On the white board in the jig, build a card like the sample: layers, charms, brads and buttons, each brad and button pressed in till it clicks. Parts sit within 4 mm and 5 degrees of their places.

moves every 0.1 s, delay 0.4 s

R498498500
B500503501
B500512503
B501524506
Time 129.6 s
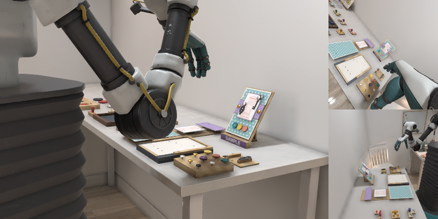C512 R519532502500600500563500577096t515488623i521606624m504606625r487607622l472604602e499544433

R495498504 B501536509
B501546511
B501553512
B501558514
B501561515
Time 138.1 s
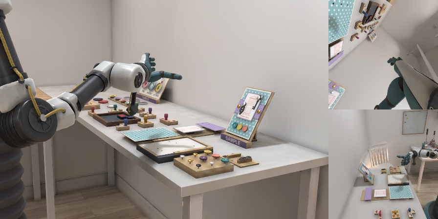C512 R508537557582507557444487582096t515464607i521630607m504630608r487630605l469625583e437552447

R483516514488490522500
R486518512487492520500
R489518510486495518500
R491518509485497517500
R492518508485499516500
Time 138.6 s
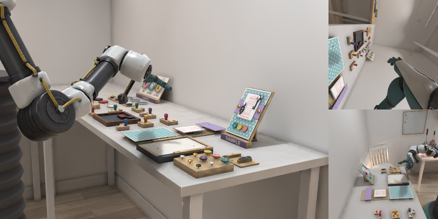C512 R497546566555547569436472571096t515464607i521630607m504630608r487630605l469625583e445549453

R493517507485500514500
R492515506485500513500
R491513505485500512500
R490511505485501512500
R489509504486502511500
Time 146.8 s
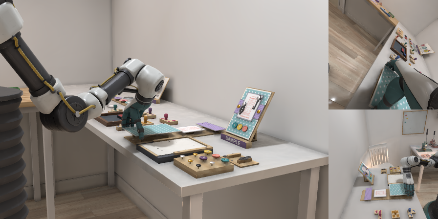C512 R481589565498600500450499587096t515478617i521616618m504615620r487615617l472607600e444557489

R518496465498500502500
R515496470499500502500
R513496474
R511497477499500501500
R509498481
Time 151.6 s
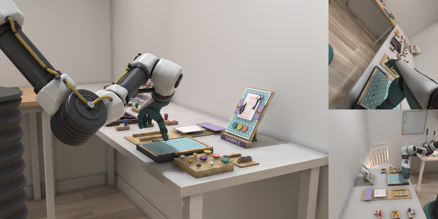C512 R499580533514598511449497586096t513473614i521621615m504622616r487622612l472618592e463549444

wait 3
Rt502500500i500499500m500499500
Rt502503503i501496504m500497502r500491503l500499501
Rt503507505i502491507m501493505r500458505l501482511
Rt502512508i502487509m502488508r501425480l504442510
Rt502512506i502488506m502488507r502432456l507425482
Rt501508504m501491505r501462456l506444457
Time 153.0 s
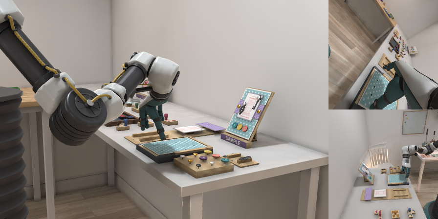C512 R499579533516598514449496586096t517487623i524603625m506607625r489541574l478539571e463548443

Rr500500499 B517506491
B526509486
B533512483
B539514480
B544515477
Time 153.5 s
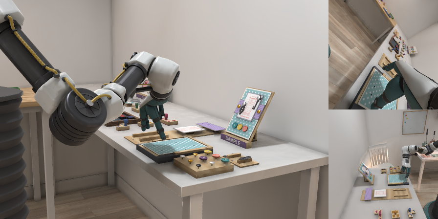C512 R499579534516598514450496586096t515488623i524602626m506606625r490540566l479539560e463548445

B546515476
B547516475
B545515476
B543515477
B539514479
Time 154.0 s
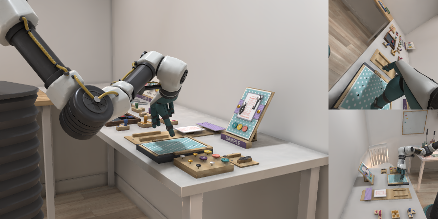C512 R509579546517598512456496590096t515488623i524602626m506606625r490540566l479539560e466548460

R498498499 B534512482
B527509486
B519506490
B510503495
hold
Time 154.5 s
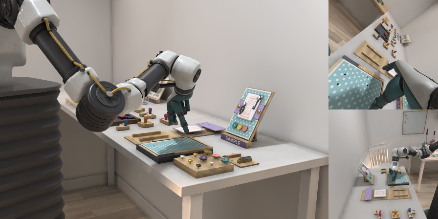C512 R521579557518598511464497593096t515488623i524602626m506606625r490540566l479539560e470548475

hold
hold
hold
hold
hold
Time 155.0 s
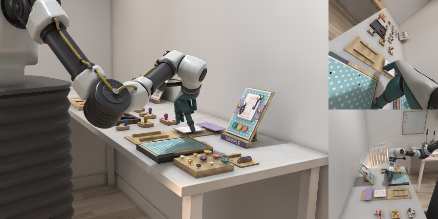C512 R524579560518598510467496594096t515488623i524602626m506606625r490540566l479539560e472547477

hold
hold
hold
R499498505501503500500t500514502i500491500m500488500
R499497510503506499500
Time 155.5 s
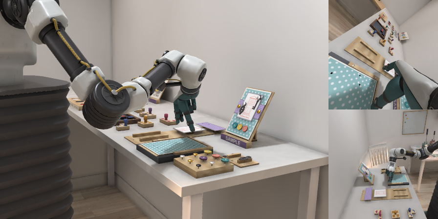C512 R524579560518598510466496594096t515488623i524602626m506606625r490540566l479539560e472548478

R500497517506510499500t500514501i500491500m500488500
R500497522507513499500i500492499m500489500
R500497526508515499500i500497500m500495500
R500496528509516498500i500497500m500495500
R500496528510516498500t500501498i500498500
R500496527509516498500t500501500i500495500m500495500l500500499
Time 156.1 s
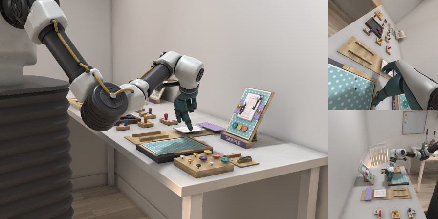C512 R524579565520597514477491597076t515502625i524592626m506593625r490540566l479539560e468552482

R502497527508517499500t501523499i499485499m500486498r500500498l500500498
R503497527508517500500t500507500i500497500m500496500r500500499l500500499
R506498527506517501500t500498499i500504500m500504500r500500501
R510499526504518503500r500500501l500500501
R514500524501518505500
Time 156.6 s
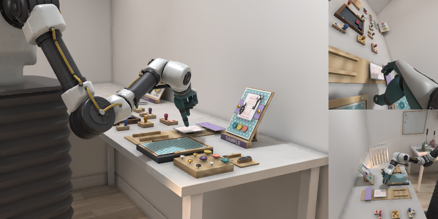C512 R525578580527594522505476597064t515506625i524585626m506585625r490540566l479539560e456562496

R516502521499517506500t500497500
R518503520498516508500
R519503519498516509500
R520502518498516509500
R519502517497516508500
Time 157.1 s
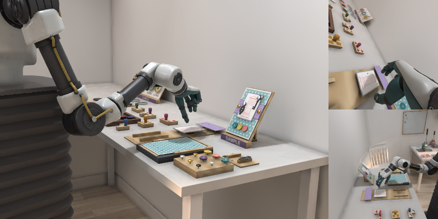C512 R530578593528594520536470588063t515508624i523586626m506586625r490540566l479539560e450565518

R519502517497516508500
R518502517497515508500
R516502515498513507500
R514501513498512506500
R512501511498511505500
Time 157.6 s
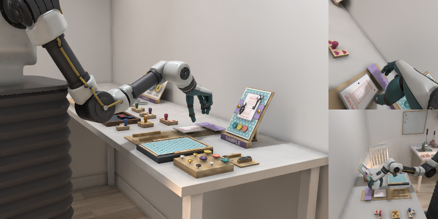C512 R540581602517598509564482575064t515507624i523586626m506586625r490540566l479539560e456556537

R511500509498509504500
R508501507499507504500
R506503506500505503500
R503506503500503501500
R500507501
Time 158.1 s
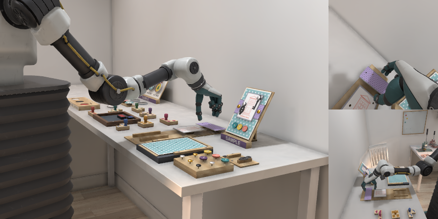C512 R548583609505600502581494559064t515507624i523586626m506586625r490540566l479539560e463546548

R498506500
R498504500500500500500
hold
hold
hold
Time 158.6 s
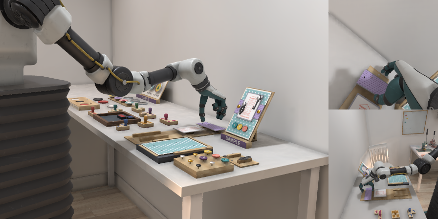C512 R551586612502600501584498554064t515507624i523586626m506586625r490540566l479539560e465543550

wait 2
R498504499
R498509499
R498511499
R499508500
R499505500
R499502500
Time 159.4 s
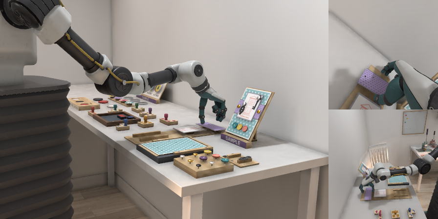C512 R551589611502600501584498554064t515507624i523586626m506586625r490540566l479539560e465543550

hold
hold
hold
Rt500506500i500496500m500495500
hold
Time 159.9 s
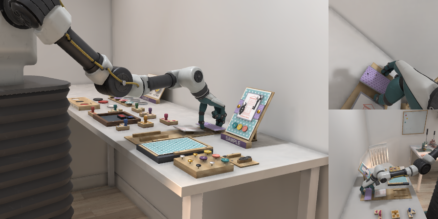C512 R551593611502600501584498554064t515507624i523586626m506586625r490540566l479539560e465543550

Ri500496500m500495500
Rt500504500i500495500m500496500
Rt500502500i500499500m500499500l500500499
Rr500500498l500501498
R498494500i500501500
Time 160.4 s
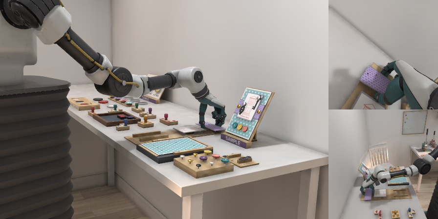C512 R551593611502600501584498554055t515512624i523582626m506582625r490540566l479539560e465543550

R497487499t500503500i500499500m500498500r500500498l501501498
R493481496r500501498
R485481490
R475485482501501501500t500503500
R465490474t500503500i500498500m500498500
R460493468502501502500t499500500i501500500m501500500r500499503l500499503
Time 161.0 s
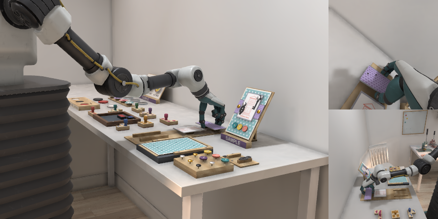C512 R550590611502600501584498554054t515512624i523582626m506581625r490540564l479540557e464544549

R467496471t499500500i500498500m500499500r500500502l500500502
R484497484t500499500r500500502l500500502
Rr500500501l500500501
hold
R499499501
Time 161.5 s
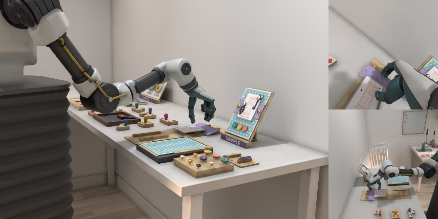C512 R535584599500600504585498552049t515515624i524580626m506579625r490540564l479539558e452558537

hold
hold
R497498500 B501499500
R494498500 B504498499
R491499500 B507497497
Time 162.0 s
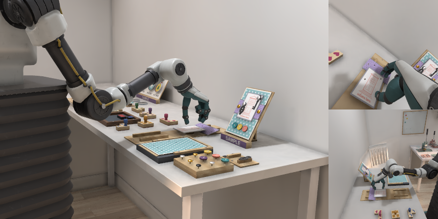C512 R534584597500600504585498552049t515515625i523578626m506578625r490540566l479539560e451559537

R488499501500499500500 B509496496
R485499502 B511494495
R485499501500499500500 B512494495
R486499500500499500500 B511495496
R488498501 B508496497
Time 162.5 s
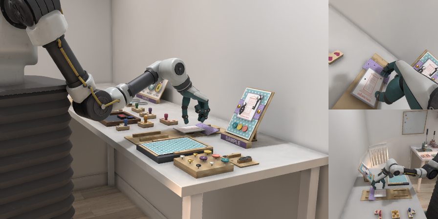C512 R533584596500600504585498552049t515515625i523578626m506578625r490540566l479539560e451560537

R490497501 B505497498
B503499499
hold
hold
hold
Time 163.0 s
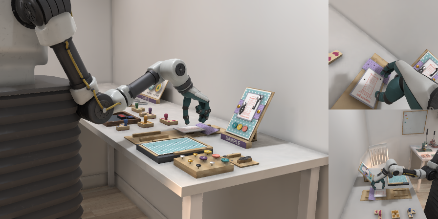C512 R534584597500600504585498552049t515515625i523578626m506578625r490540566l479539560e451561539

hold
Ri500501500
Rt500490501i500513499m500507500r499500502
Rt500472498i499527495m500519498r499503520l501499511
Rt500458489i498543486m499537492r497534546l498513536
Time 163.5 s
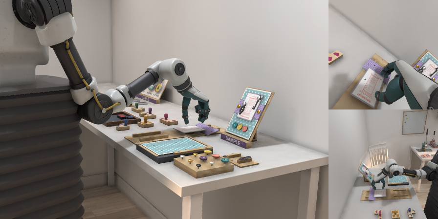C512 R534584597500600504585498552049t515515625i523578626m506578625r490540566l479539560e451561539

Rt501462484i498538483m498542485r497577540l493552543
Rt502475484r496585516l487582515
Rt500489491m499514492r500559493l493568492
Ri500503497m500507495
Rt499499498m500504497r502507496l502509492
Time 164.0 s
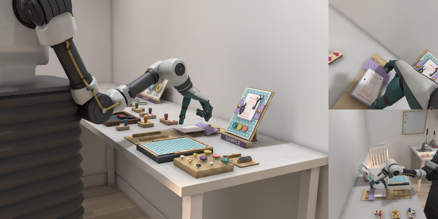C512 R534584597500600504585498552096t515476617i522620614m505613619r487571612l477552597e451561539

R498498500500499500500t500505504i500495504m500496504r501496504l502500500
R499498501500496499500t500505504i500495504m500495504
R501498502500492498500m500495504r500494505l501498502
R502498503499487498500t500504503i500496504m500497503r500496503
R502497504499483497500t500506504i499497502m500498501
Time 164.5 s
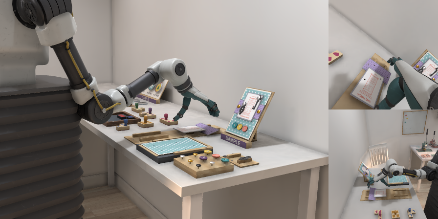C512 R534584597500600504585498552096t515465608i521629608m504629609r488630606l470621589e451561539

R503497504499481497500t500498499i500499501m500498501
R503497504499481497500t500504502i500496502m500497501
R503497505499481497500t500520509i500488506m500493503
R503497505499481496500t500501501i500501500m500501500
R503497504500481496500t500509504i500496502m500497501
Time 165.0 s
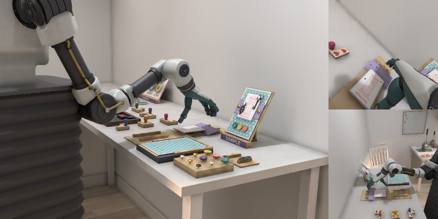C512 R535584598503600503570496571096t515472614i521622613m504623614r488623612l471619591e455561536

R503497504500481497500t500489494i500506497m500504499
R503497504499481497500
R503497504499481497500
R503498504499481497500i500502499
R503498504499482497500
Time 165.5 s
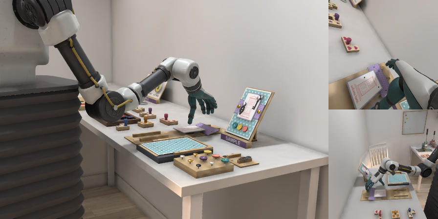C512 R537583601508600503541494591096t515480618i521617616m504619616r488622612l471619591e463559534

R503500504499482497500
R503501504499482497500
R503501505500482497500
R503501504500483497500
R503501504499483497500
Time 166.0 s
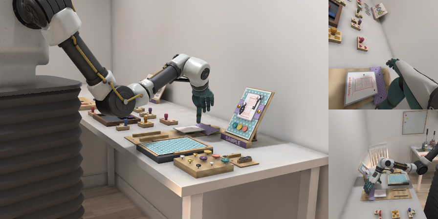C512 R540583603512599505508494600096t515473614i521622614m504622615r488622612l471619591e471555534

R503501504499483497500
R502500504499483497500
R502500504499485497500
R502500504499487498500
R502500503499488498500
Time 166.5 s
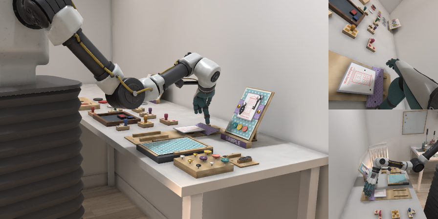C512 R542585605516598508476496597096t515473614i521622614m504622615r488622612l471619591e477549537

R501500502500490498500
R501501501500493499500
R501504501500496499500
R501506501500498499500
R500505501
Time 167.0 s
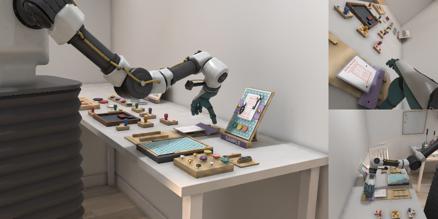C512 R544586607518598511453499588096t515473614i521622614m504622615r488622612l471619591e482542541

R499502501
R498500501500500500500
hold
R499498500
hold
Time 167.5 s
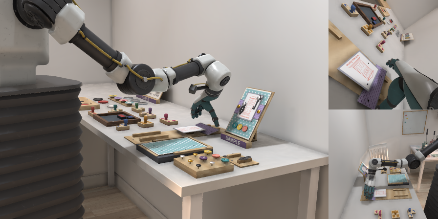C512 R545589608518598512450499586096t515473614i521622614m504622615r488622612l471619591e483540543

hold
R499503500500500499500
R499508500501499498500
R499510500
R500509501
R501507501500500499500
R500505501
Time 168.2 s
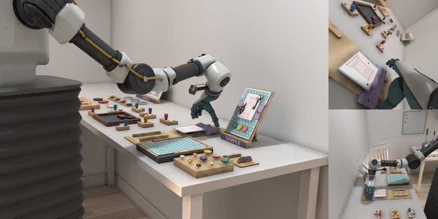C512 R545591608518598512449499586096t515473614i521622614m504622615r488622612l471619591e483540543

R500503500
R499501500
R499499500
hold
hold
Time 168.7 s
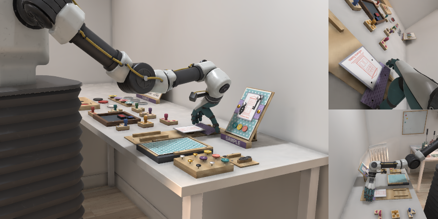C512 R546596608520597512449499586096t515473614i521622614m504622615r488622612l471619591e484539544

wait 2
Rt500505504i500495504m500495504r500495504l501497503
hold
Rt500504503i500495504m500494504r500495504l501496504
Rt500501500i500496502m500494503r500495503l500495504
Ri500497501m500499500r500495503l500494505
Rt500506502i500495502m500499500
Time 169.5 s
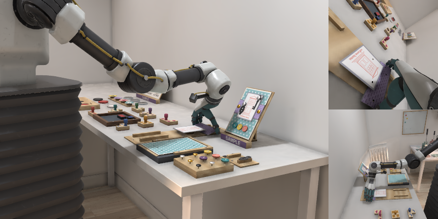C512 R546596608520597512449499586096t515475617i521619617m504619618r488619615l472617593e484539544

Rt500511504i500495502m500499499
Rm500497500
R500498501t500511504i500491504m500494502r500497502l500497502
R502497502501500499500m500493503
R504496503501500498500
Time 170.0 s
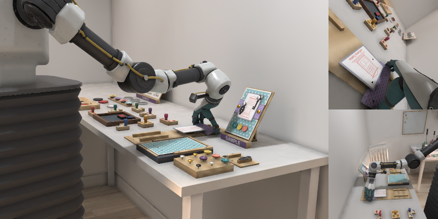C512 R546596608520597513449499586096t515477617i521617618m504616619r488613618l472610598e484539544

R506496503501500498500m500494502
R506494504501500498500
R506493504501500497500
R503491503501500497500
R500486501
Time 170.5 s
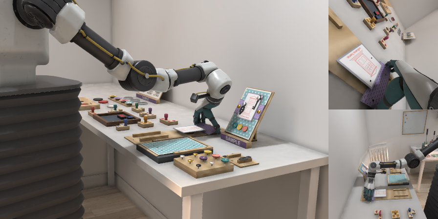C512 R548595610521597514449499586096t515479618i521617618m504615620r488610620l472607600e485537545

R496483499
R494483497
R493485496
R494489497t498508502i499490504r500499500
R496493499
